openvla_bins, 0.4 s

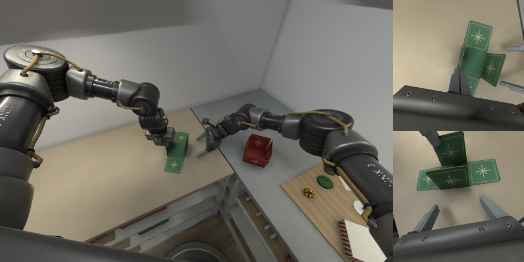R 10 78 739, -67 51 54, 1 -72 70, 96. L -142 58 689, 4 48 88, 99 10 -9, 0. Base. Camera 1422, 0 -69 -73

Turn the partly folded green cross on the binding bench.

136 128 128 128 123 123 222 132 114 142 128 206 209 0 128 128 128
